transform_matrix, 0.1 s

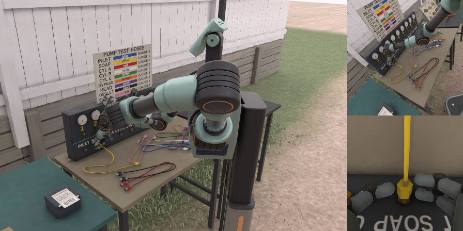R 636 -467 53, 27 -18 -95, 56 83 0, 28, tips 0 -23 129, 12 22 131, -12 22 131. L 352 99 553, 4 -94 -34, -91 11 -40, 126, tips 0 102 126, 12 -103 129, -12 -103 129. Base. Camera 186 1071 981, 1 -91 -42, -100 -2 3
right matrix: -0.782 0.563 0.267 0.636 0.534 0.826 -0.180 -0.467 -0.322 0.002 -0.947 0.053; gripper: 0.028; thumb: 0.000 -0.023 0.129; index: 0.012 0.022 0.131; middle: -0.012 0.022 0.131
left matrix: -0.413 -0.910 0.036 0.352 -0.325 0.110 -0.939 0.099 0.851 -0.399 -0.341 0.553; gripper: 0.126; thumb: 0.000 0.102 0.126; index: 0.012 -0.103 0.129; middle: -0.012 -0.103 0.129
base: 0.000 0.000 0.000

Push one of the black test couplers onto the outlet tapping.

right matrix: -0.782 0.563 0.267 0.635 0.534 0.826 -0.180 -0.468 -0.322 0.001 -0.947 0.053; gripper: 0.029; thumb: 0.000 -0.024 0.129
left matrix: -0.413 -0.910 0.036 0.352 -0.326 0.110 -0.939 0.099 0.850 -0.400 -0.342 0.553; thumb: 0.000 0.102 0.125; index: 0.012 -0.103 0.128; middle: -0.012 -0.103 0.128
